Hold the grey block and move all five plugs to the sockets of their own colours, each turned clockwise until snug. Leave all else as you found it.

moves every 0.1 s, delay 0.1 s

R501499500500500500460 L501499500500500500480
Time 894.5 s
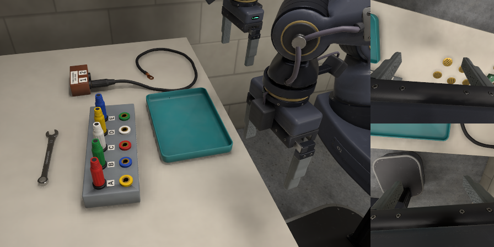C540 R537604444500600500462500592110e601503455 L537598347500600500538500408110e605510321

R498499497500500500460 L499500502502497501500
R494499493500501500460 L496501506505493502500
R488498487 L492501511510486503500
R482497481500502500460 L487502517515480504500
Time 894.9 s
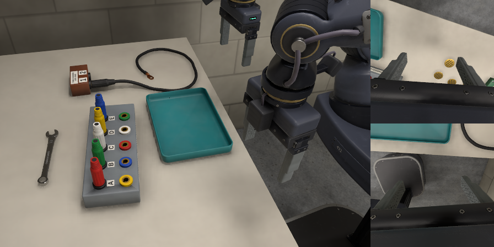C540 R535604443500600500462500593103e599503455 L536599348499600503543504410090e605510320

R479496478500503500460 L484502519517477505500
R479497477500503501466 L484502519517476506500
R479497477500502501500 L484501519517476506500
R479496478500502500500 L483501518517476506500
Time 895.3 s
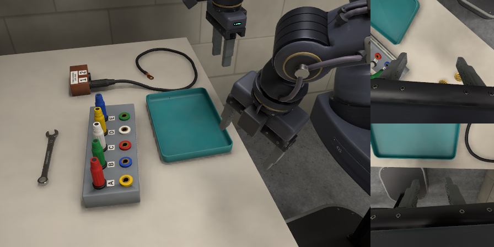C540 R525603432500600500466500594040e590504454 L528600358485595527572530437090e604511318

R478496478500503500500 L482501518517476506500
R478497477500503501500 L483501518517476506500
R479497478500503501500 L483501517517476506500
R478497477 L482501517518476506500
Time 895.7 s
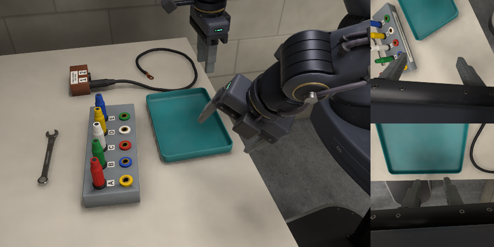C540 R514602423500600501470500595040e579506450 L520601366465584541585547477090e604512317

R479497478500502500500 L482501515517476506500
R478497477500503500500 L482502515517476506500
R479497478499503500500 L483502515517476506500
R478497477499502501500 L482502514517476506500
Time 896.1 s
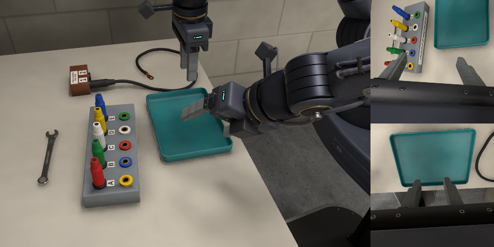C540 R504601413501600500474500597040e569510445 L511602373442568544581554522090e601514317

R478497478500502501500 L482502513517476506500
R478497478500503500500 L483503512517476506500
R478498478500503500500 L483504512517476506500e474521505
R478499478500502501500 L483504510517476506500e474522511
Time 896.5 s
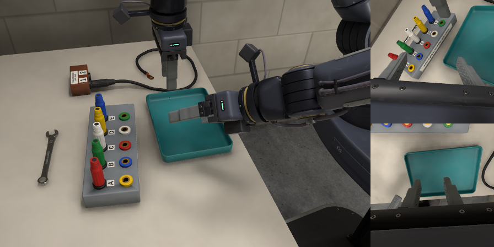C540 R494600403501600500478500598040e560514439 L503604379422552535561549563090e592520316

R478500478500502501500 L483505510517476506500
R478500478500503500500 L483507509517475506500
R477501479500503500500 L484508507517475506500
R477503479500502501500 L485510505517476506500
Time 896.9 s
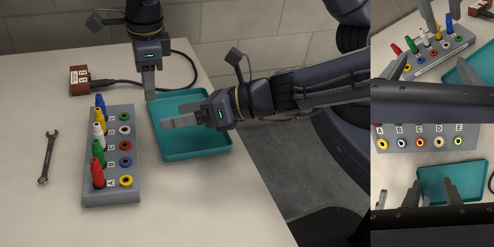C540 R485600395501600500481500598040e551520431 L496606383410541518533535588090e581530323

R478506479500502501500 L486512503516476507500
R478509480500503501500 L487514501516475506500
R482511485 L490512500515479505500
R488510491500502500500 L494509498511485504500
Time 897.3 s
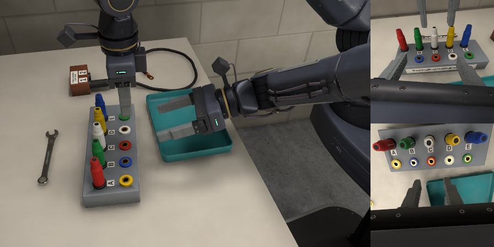C540 R473604386500600500485500599040e542530422 L489613384406531489491508599090e571544334

R494506495 L498505499506492503500
L500502499
L501499499500499500500
hold
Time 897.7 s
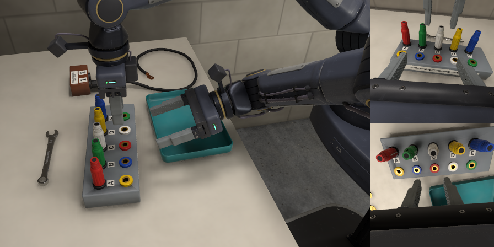C540 R470606384501600500487500599040e539534419 L487615384406529482481500598090e569550339

hold
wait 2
R503498499 L501498499
hold
hold
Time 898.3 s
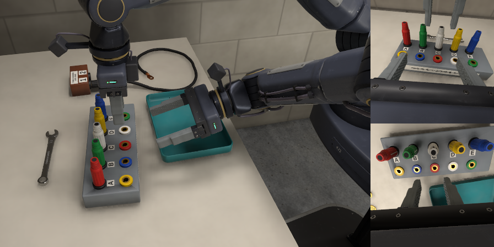C540 R470606384500600500487500599040e539534419 L487615384406530481480500598090e569550339

hold
R502504502
R503510504
R503517504
R503523503
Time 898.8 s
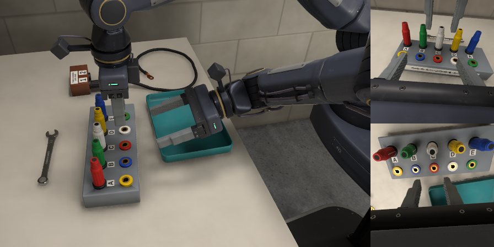C540 R471609385500600500487500599040e539534420 L487615384406530481480500598090e569550339

R502527501
R501527500
R501527500
R502525500
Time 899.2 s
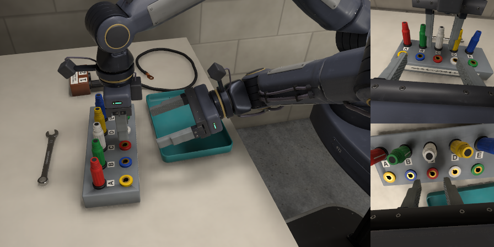C540 R471620385501600500487500599040e537537420 L487615384406530481480500598090e569550339

R502520500
R501513500
R501506499
hold
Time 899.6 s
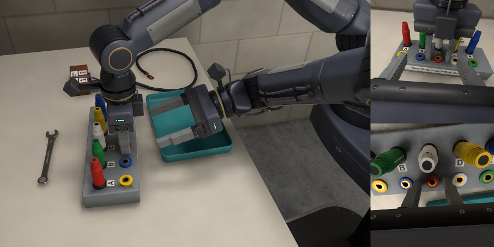C540 R471629386500600500487500599040e535540419 L487615384406530481480500598090e569550339

hold
hold
R501498500500500501460
hold
hold
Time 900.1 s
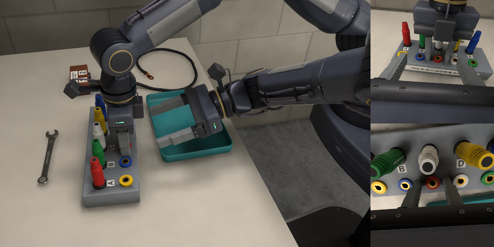C540 R471630386500600500487500599040e535540419 L487615384406530481480500598090e569550339

hold
hold
R502499499
hold
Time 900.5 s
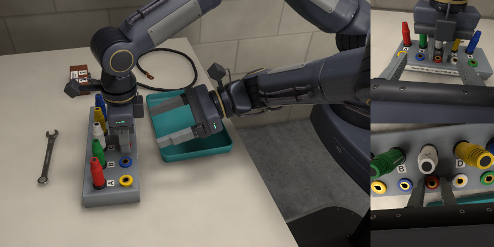C540 R471630386500600500487500599027e535540419 L487615384406530481480500598090e569550339

hold
R503499500
R505499501500499500500
R508499502500498499500
R512499505500498499500
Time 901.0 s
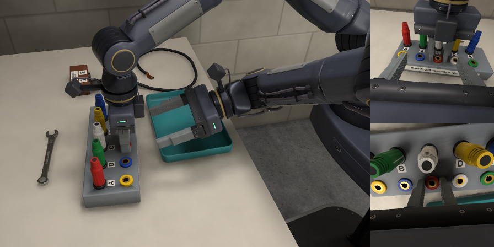C540 R471630386499600500486500599027e536539420 L487615384406530481480500598090e569550339

R513499506500498499500
R510499505
R507499503501499499500
hold
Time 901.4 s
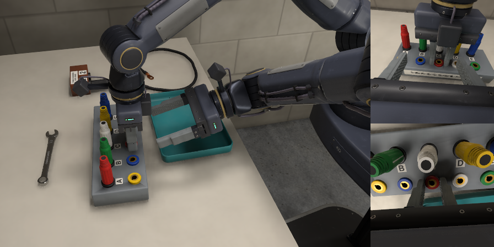C540 R475630387499600499484501599027e537537422 L487615384406529481480500598090e569550339

R504499502 L502499499
hold
hold
R503499501500500499513 L497504498
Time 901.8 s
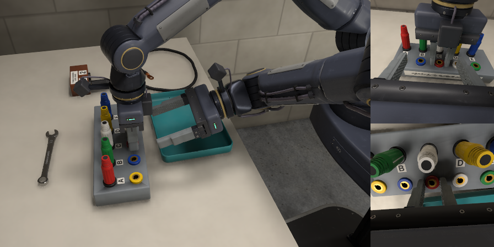C540 R475630387499600500483500599026e537536422 L487615384406530481480500598090e569550338

R503498501500500499507 L493510497500501500500
R502492501 L488517496
R502485498 L485521495500501501500
R503485481 L487518496500502501500
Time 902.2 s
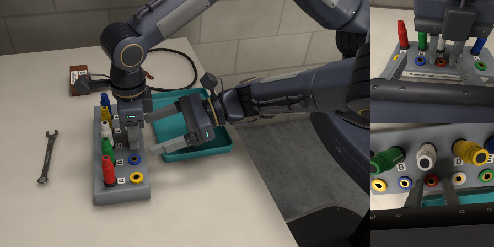C540 R475629388500600500483500599033e538536422 L484619383406530482481500598090e567554339

R501488466 L491513497
R488493465 L495510497
R474498474 L498509499
R474500486 L500508500
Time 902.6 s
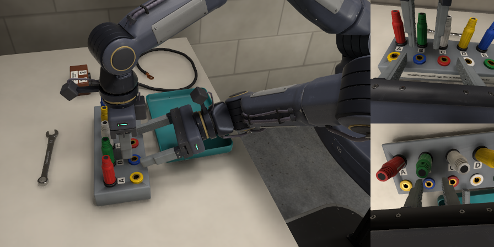C540 R472624375500600500483500599033e537539415 L479627382406529483483500598090e565560339

R481499493 L501507500
R491498497500500501500 L501506499
R498500499 L502508499
hold
